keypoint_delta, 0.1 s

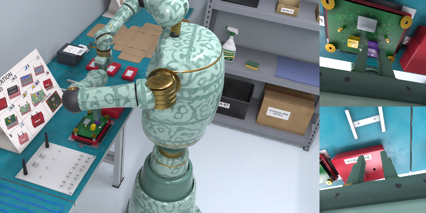R -183 1096 1646, 0 100 1, 31 -1 95, 32. L -179 1150 1379, 0 100 0, 30 0 96, 21. Base. Camera 1226, 6 61 79, 100 -10 0

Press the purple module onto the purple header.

R500500500 L500504500496500491502500510 B500500500
